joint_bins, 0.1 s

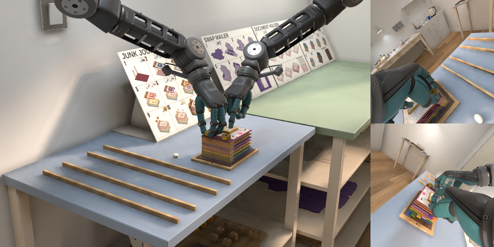R joints 16 59 -78 111 88 -34 -81, 181 -133 78, -5 15 -99, -26 95 16, 0, tips 33 78 95, 29 109 121, 5 40 64, -10 38 59. L joints 58 12 -119 96 92 -62 -97, 158 1 88, 0 1 -100, 100 0 0, 15, tips 20 -32 124, 24 -62 125, 6 -61 125, -11 -43 56. Torso joints 648. Base. Camera -704 787 496, 74 -60 -32, -63 -78 0

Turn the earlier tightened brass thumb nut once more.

128 128 128 128 128 128 128 0 128 128 128 128 128 128 128 128 128 128 128 128 126 135 130 132 125 137 142 50 128 130 128 128 126 128 128 126 128 128 128 128 128 128 128 128
